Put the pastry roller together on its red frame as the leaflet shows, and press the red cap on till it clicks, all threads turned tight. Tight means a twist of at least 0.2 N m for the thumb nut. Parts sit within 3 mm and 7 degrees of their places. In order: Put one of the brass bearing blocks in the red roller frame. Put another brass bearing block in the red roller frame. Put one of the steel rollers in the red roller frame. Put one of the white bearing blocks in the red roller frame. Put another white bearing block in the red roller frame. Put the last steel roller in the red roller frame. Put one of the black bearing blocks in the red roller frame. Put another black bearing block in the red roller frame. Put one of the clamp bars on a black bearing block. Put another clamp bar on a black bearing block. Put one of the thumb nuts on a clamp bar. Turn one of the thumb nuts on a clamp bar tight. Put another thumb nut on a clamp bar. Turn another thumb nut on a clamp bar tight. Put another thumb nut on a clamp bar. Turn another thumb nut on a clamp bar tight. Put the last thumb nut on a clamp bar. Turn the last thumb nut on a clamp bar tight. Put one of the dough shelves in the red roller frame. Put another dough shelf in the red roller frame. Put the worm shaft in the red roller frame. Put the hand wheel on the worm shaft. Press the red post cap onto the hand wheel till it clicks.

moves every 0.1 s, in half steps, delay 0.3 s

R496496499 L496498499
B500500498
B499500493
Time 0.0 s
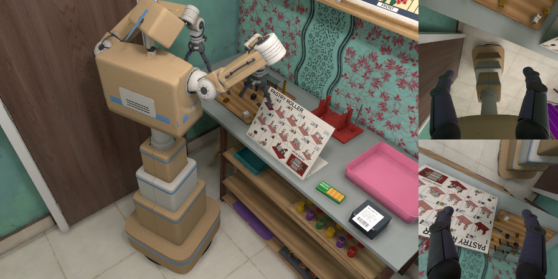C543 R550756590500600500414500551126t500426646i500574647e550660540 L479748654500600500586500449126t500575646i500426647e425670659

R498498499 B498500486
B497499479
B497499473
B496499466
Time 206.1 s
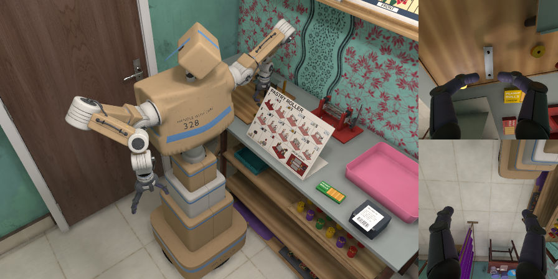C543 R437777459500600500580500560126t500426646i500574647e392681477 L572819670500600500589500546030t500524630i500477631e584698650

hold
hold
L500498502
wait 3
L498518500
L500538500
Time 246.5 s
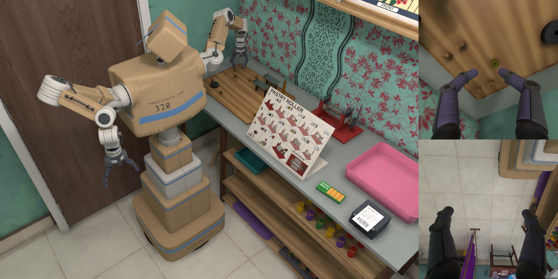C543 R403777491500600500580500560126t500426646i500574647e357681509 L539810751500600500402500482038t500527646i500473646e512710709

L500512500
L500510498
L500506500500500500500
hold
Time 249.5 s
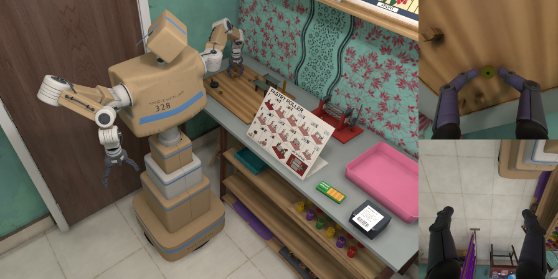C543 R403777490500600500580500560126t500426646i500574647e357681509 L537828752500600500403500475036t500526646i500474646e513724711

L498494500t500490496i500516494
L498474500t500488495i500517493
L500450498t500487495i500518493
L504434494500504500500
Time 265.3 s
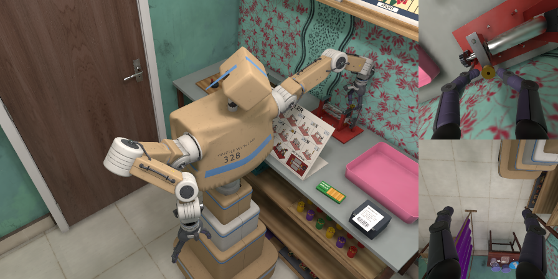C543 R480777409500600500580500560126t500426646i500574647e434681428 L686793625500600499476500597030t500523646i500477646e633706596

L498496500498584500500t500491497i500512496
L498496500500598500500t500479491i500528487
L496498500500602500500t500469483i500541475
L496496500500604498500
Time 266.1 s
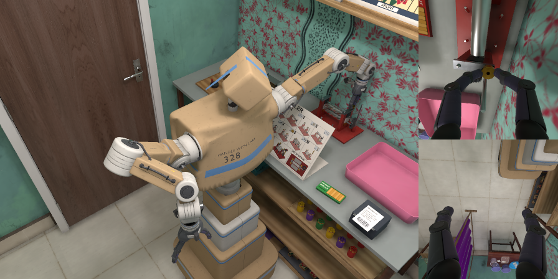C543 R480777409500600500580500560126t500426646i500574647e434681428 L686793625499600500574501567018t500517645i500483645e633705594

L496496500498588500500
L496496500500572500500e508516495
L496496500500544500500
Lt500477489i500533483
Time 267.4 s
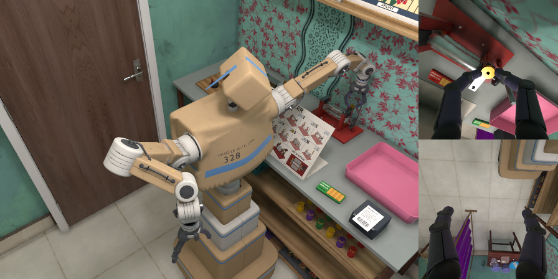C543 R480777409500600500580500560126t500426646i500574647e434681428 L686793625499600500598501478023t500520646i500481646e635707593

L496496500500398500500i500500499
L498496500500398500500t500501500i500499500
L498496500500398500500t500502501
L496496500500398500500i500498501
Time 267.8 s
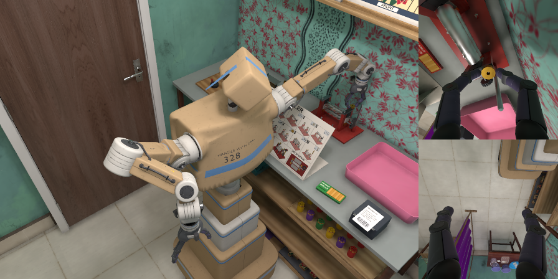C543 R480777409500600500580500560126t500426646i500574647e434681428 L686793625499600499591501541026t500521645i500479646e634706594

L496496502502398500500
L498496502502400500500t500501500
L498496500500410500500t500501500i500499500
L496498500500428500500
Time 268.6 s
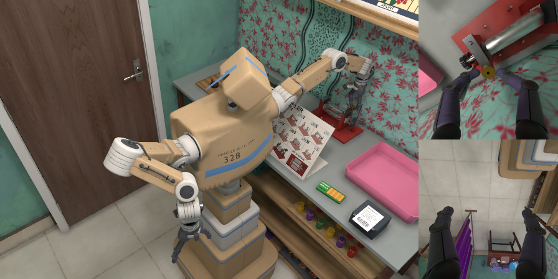C543 R480777409500600500580500560126t500426646i500574647e434681428 L686793625500600499478501598031t500524646i500477646e632706597

Lt500496500i500504500
L498496502500504500500
L498496502500510500500t500496500i500504500
L498496500500532500500t500497499i500504499
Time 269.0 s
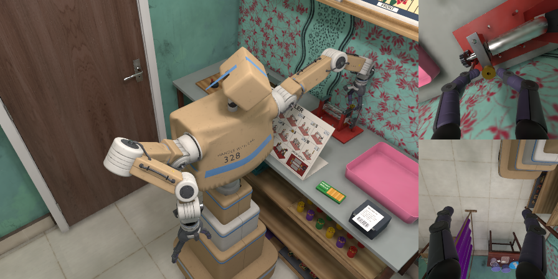C543 R480777409500600500580500560126t500426646i500574647e434681428 L686793625500600499475501597031t500524646i500476646e632706597

L498496500500560500500t500486495i500520492
L496496500500584500500t500474487i500536480
L498496500500598500500t500468482i500544471
L498496500500600500500t500470483i500541474
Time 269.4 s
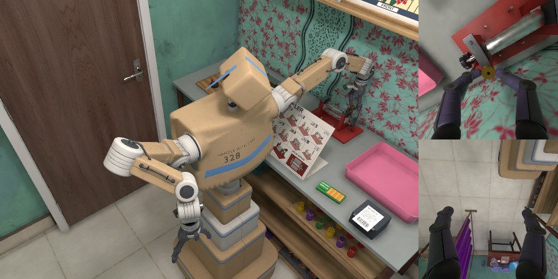C543 R480777409500600500580500560126t500426646i500574647e434681428 L686793625500600499492501600023t500520646i500481646e633706596

L496494500500604500500t500470484i500541475
L496494500498604500500t500471485
L496494500498602500500
L496494500500604498500
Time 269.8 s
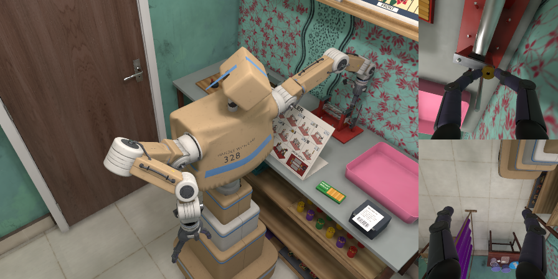C543 R480777409500600500580500560126t500426646i500574647e434681428 L686794625499600500568501574019t500518645i500483645e634705594

L496494500500602498500
L496494500500588500500i500540476
L498494500500572500500
L496494500498542500500t500472485
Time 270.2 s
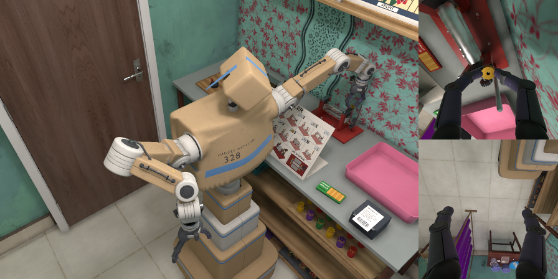C543 R480777409500600500580500560126t500426646i500574647e434681428 L686794625499600500599501515019t500518645i500483645e634706593

L496494500t500474488i500537479
Lt500480491i500530485
Lt500482493i500526488
Lt500488496i500518493
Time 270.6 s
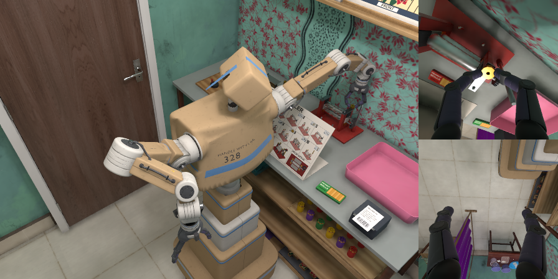C543 R480777409500600500580500560126t500426646i500574647e434681428 L686794625499600500596501472019t500518645i500483645e635707593

Lt500496498i500506498
L498496500500492500500t500500499i500499500
L498496500500466500500t500502500i500497500
L498496500500438498500t500502500
L496496500502418498500
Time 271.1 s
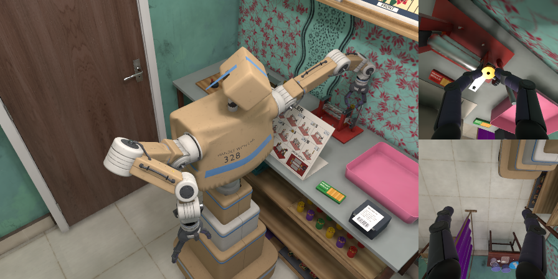C543 R480777409500600500580500560126t500426646i500574647e434681428 L686793625499600500597501474022t500520645i500481646e635707593

L496496502500404500500
L498496502500398500500
L498498500500398500500
L496496500500398500500i500499500
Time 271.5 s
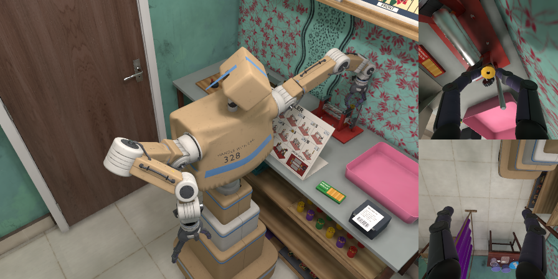C543 R480777409500600500580500560126t500426646i500574647e434681428 L686793625499600500598501522026t500522645i500479646e634706593

L496496500500398500500t500502500i500498500
L496496500500398500500t500502501
L496496500500400502500
L496496502500410502500i500499501
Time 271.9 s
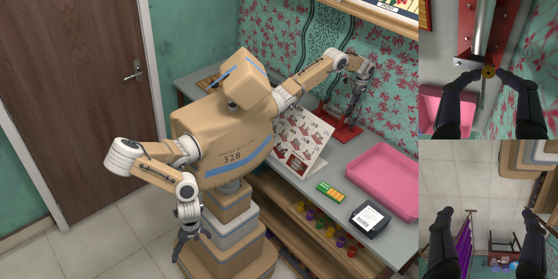C543 R480777409500600500580500560126t500426646i500574647e434681428 L686793625500600499555501584027t500522645i500479646e633705595

L498498502500428500500t500501500e502500498
L498496500502458500500
hold
hold
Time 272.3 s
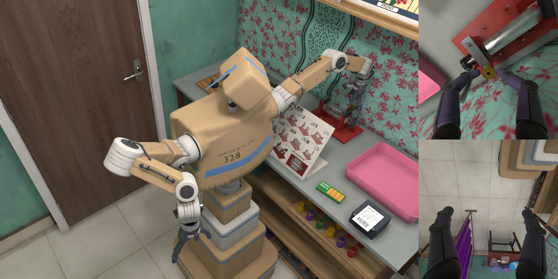C543 R480777409500600500580500560126t500426646i500574647e434681428 L686793625500600499482501598031t500524646i500477647e633706596

hold
L496498502t500495500i500505500
L496498502500508500500
L498498500500534500500t500495500i500505500
L498496500498562500500t500494498i500510497
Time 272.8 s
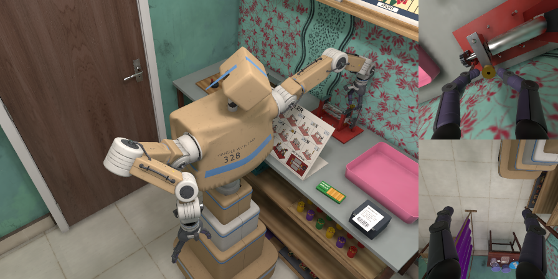C543 R480777409500600500580500560126t500426646i500574647e434681428 L686793625500600499476500597031t500524646i500477647e633705596

L498496500498584500500t500481492i500528487
L496496500500598498500t500472485i500539476
L496496500500602498500t500477489i500533482
L496494500500604500500t500478490i500532484
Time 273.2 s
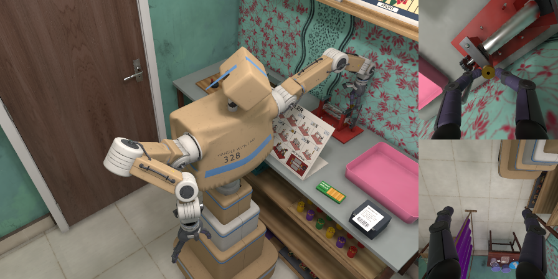C543 R480777409500600500580500560126t500426646i500574647e434681428 L686793625499600499517501598020t500519646i500483646e633706595

L498494500500604500500t500479491i500530485
L498494500500602500500
L496494500500604500500t500480491i500530485
L498494500498602500500t500480492i500529486
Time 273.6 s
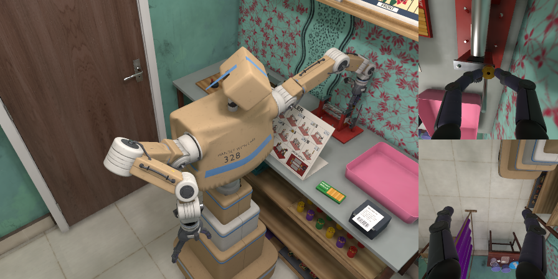C543 R480777409500600500580500560126t500426646i500574647e434681428 L686794625499600500575501566019t500518645i500483646e634705594

L498494502498592500500t500481492i500528487
L496494500500574498500
L496496500500544498500t500483492i500527487
Lt500484493i500525488
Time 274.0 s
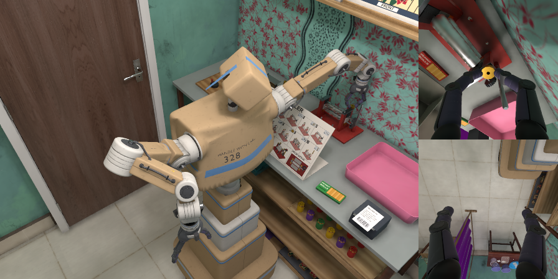C543 R480777409500600500580500560126t500426646i500574647e434681428 L686794625498600500600502496019t500518645i500483646e635707593

Lt500484494i500524489
Lt500485494
Lt500488496i500518493
L498496500500498500500t500496499i500506498
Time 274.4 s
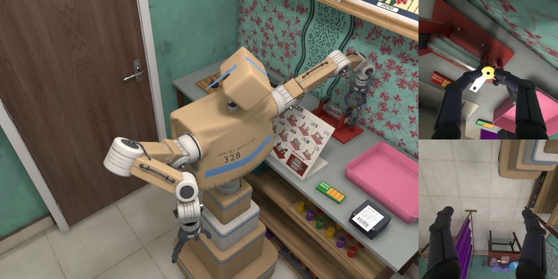C543 R480777409500600500580500560126t500426646i500574647e434681428 L686794625499600501595501469019t500518645i500483646e636708592

L498496500500490500500t500501500i500499500
L498496500500466500500t500503500i500497500
L496496500500440500500t500504500i500497500
L496496500500416500500
L498496502500402498500
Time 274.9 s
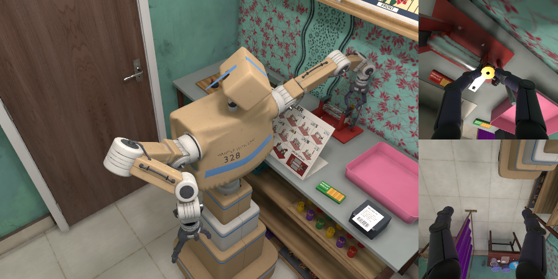C543 R480777409500600500580500560126t500426646i500574647e434681428 L686793625499600501597501475023t500520646i500480647e635708593

L498496502500398498500i500498500
L496496502500396500500t500501500
L496498500500396500500
L496498500500398500500t500501500i500499500
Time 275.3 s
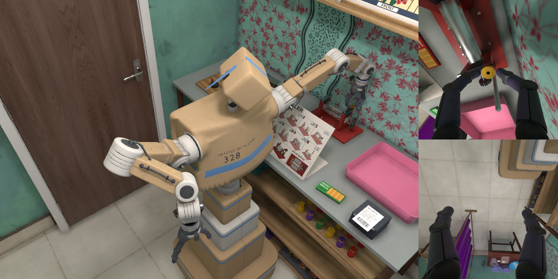C543 R480777409500600500580500560126t500426646i500574647e434681428 L686793625499600500592501538028t500523646i500478647e634706593

L498496500500394500500
L498496500500398502500
L498498500500408502500
L496498500502424500500
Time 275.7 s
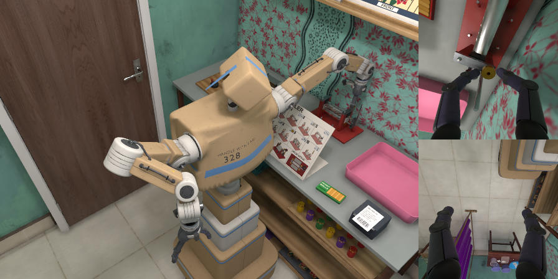C543 R480777409500600500580500560126t500426646i500574647e434681428 L686794625500600499530501595031t500524646i500476647e633705596

L496496502502458500500
L496496502500486500500
hold
L498496500
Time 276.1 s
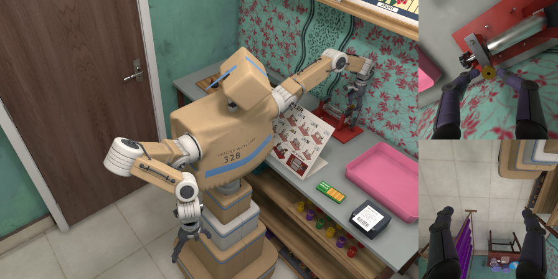C543 R480777409500600500580500560126t500426646i500574647e434681428 L686794625500600499478501598031t500524646i500476647e633706596

Lt500496500i500505500
L496496500500502500500
L496496500500510500500t500496500i500505500
L498496500500534500500t500497499i500505498
L498496500500562500500t500484494i500523490
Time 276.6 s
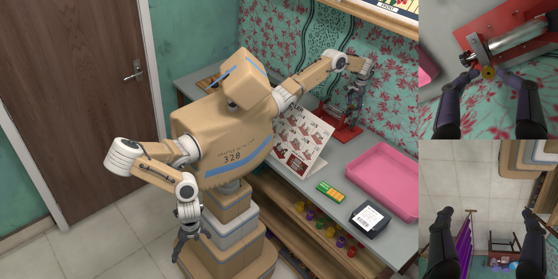C543 R480777409500600500580500560126t500426646i500574647e434681428 L686794625500600499475501597030t500523646i500477647e633707596

L498496502500584498500t500473486i500538478
L498496502500598498500t500470484i500541475
L498496500500604500500t500471485i500540476
L498494500500604500500t500473487i500539477
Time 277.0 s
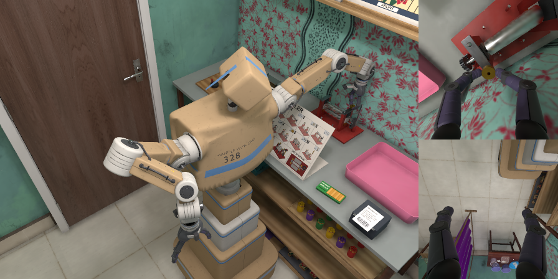C543 R480777409500600500580500560126t500426646i500574647e434681428 L686794625499600499500501600021t500520646i500482646e633706596

L498494500500606500500t500474487
L496494500500606500500i500538478
L496494500498604500500t500475488i500537479
L498494500498600498500
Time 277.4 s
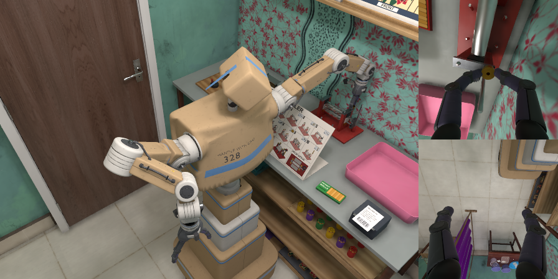C543 R480777409500600500580500560126t500426646i500574647e434681428 L686794625499600500575501566019t500518645i500483646e634706594

L496494500500590498500i500536480
L496494500500576500500
L498494500500544500500
Lt500478490i500533483
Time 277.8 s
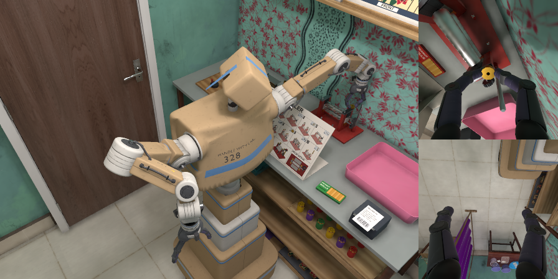C543 R480777409500600500580500560126t500426646i500574647e434681428 L686794625499600500600501504019t500518645i500483646e635706593

L496494500t500484494i500525489
Lt500491497i500516494
hold
hold
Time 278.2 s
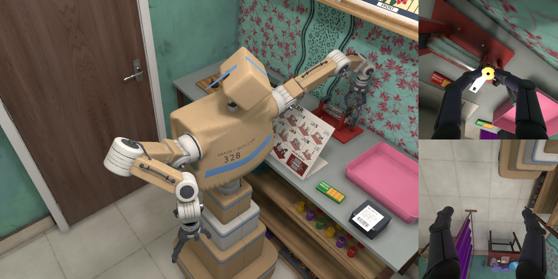C543 R480777409500600500580500560126t500426646i500574647e434681428 L686794625499600501595501469019t500518645i500482646e635707592

Li500515494
hold
Li500515495
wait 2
Lt500495498i500508497
L496494498500492500500t500501500i500501500
L496494498500466500500t500502500i500498500
L498496500500438500500t500504500i500496500
L498496502500416500500t500503500
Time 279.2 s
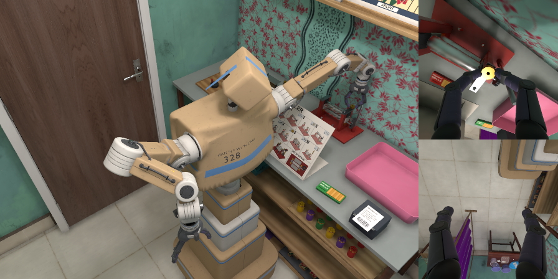C543 R480777409500600500580500560126t500426646i500574647e434681428 L686794625499600501595501470021t500519645i500482646e635707593

L498496502500402498500t500501500
L496496500500398498500t500501500i500498500
L496496500500396500500
L498496500500396500500
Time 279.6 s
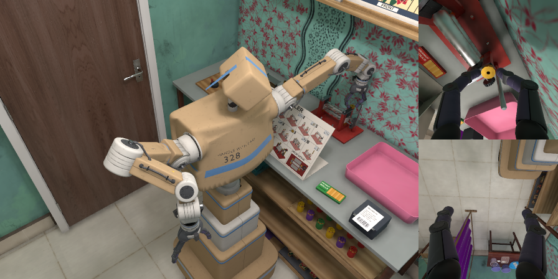C543 R480777409500600500580500560126t500426646i500574647e434681428 L686794625499600500596501529029t500523646i500478646e634706594

L498496502500394500500i500499500
L496496502500396500500
L496496500500400500500
L496496500500408502500
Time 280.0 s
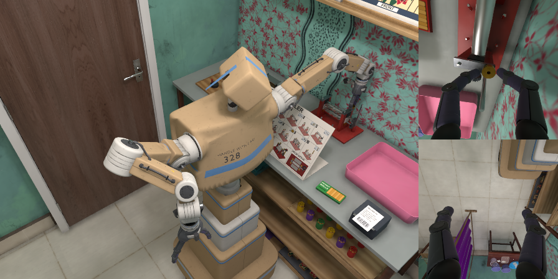C543 R480777409500600500580500560126t500426646i500574647e434681428 L686793625500600499547501588031t500524646i500477647e633705595

L496496500500424502500
L498496500502458500500e502498496
hold
L496496502500498500500
